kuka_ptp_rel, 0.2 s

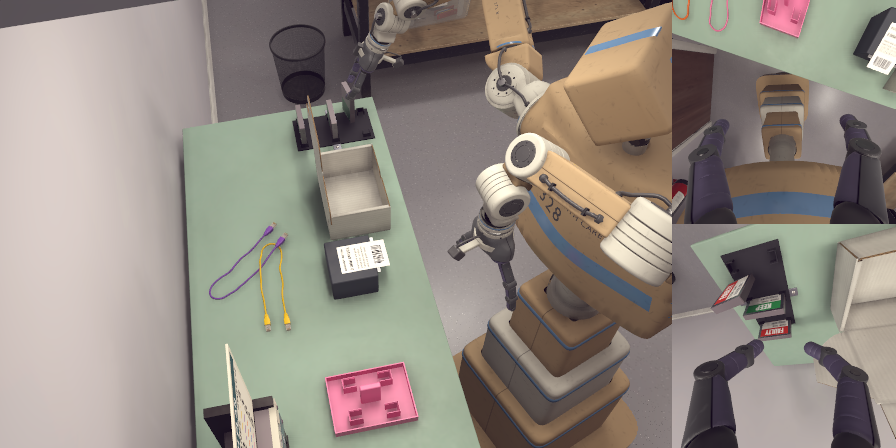R joints 48 131 -80 106 -33 9 24, 161 -721 203, 38 -26 -89, 57 82 0, 47, tips 0 -32 146, 0 32 146. L joints 135 -12 -97 89 -73 43 -75, 283 -22 324, 0 0 -100, 0 -100 0, 126, tips 0 75 146, 0 -74 147. Torso joints 553. Base. Camera 787 438 1354, -26 -55 -80, -86 50 -7

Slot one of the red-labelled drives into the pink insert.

R: PTP_REL {A1 -1.23, A2 -3.58, A3 1.37, A4 -4.09, A5 -4.23, A6 -3.66, A7 11.01}
R: GRIP(39.1)
R: SET_thumb({thumb_x 0.0, thumb_y -0.8, thumb_z 1.0})
R: SET_index({index_x 0.0, index_y 2.9, index_z 2.0})
